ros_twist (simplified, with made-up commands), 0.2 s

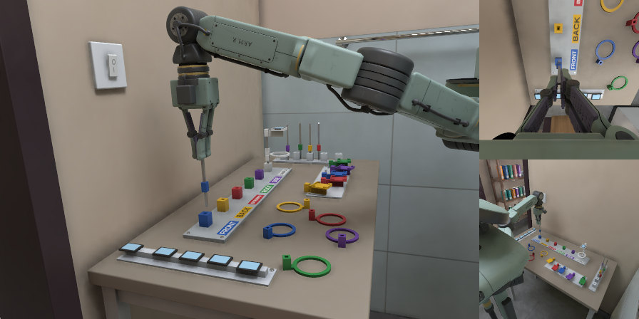R 756 312 180, 0 0 -100, -100 -6 0, 4. Base. Camera 364 935 324, 42 -88 -22, -90 -42 -5

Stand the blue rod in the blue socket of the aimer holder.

twist: {linear: {x: 0.006, y: 0.024, z: -0.036}, angular: {x: 0.00, y: 0.00, z: 0.00}}
gripper: {position: 0.000}
cmd_vel: {linear: {x: 0.000, y: 0.000}, angular: {z: 0.00}}
